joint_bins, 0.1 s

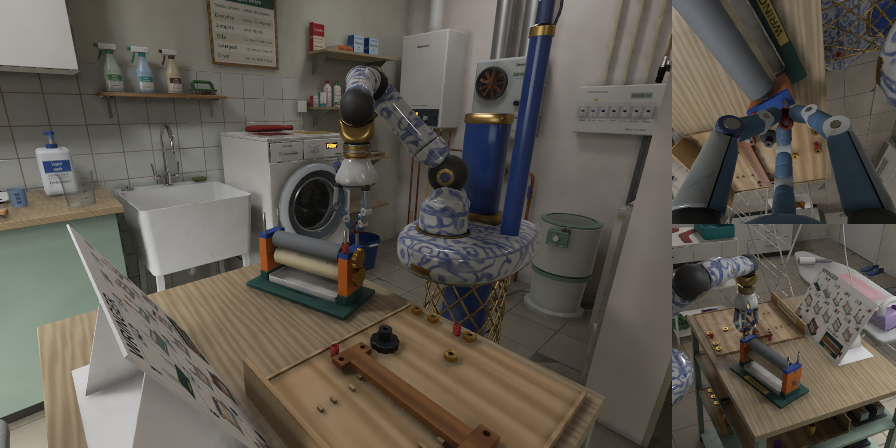R joints 68 43 92 114 -44 75 -93, 432 -11 197, -2 1 -100, -68 73 2, 11, tips 0 -12 147, 12 8 148, -12 7 148. Torso joints 567. Base. Camera 1005 517 444, -66 -69 -30, -72 69 1

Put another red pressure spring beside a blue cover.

126 130 123 131 125 124 130 0 128 128 128 128 128 128 128 128 128 128 128 128 128
